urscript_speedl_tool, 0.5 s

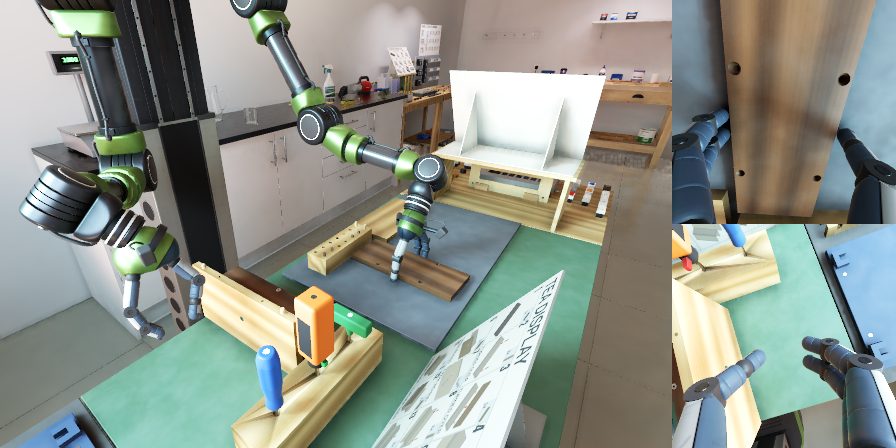R -261 389 427, 31 90 -32, -78 5 -62, 39, tips 0 -29 145, 12 28 146, -12 28 146. L 180 509 754, 0 100 0, -64 0 -76, 120, tips 0 69 146, 12 -67 147, -12 -68 147. Base. Camera 534, -1 46 89, 100 1 0

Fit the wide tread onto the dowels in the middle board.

speedl(in_tool([0.000, 0.000, 0.000, 0.00, 0.00, 0.00]), a=5) # right
rq_move(175) # right
set_thumb([0.000, 0.000, 0.000]) # right
set_index([0.000, 0.000, 0.000]) # right
set_middle([0.000, 0.000, 0.000]) # right
speedl(in_tool([0.000, 0.000, 0.000, 0.00, 0.00, 0.00]), a=5) # left
rq_move(85) # left
set_thumb([0.000, -0.052, 0.004]) # left
set_index([0.000, 0.042, 0.005]) # left
set_middle([0.000, 0.043, 0.005]) # left
set_base([0.000, 0.000, 0.000])
